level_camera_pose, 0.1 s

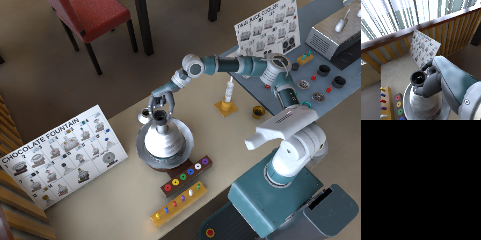R -104 908 561, -11 71 -70, -99 1 17, 30, tips 15 16 124, 15 75 125, 7 45 63, -11 43 56, -22 42 51. Base. Camera 1222, -3 86 51, 100 3 0
R474727390489571430401501517030t500500500i500500500m500500500r500500500l500500500 B500500500

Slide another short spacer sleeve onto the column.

R474728390489571430401500517014t501518497i502483497
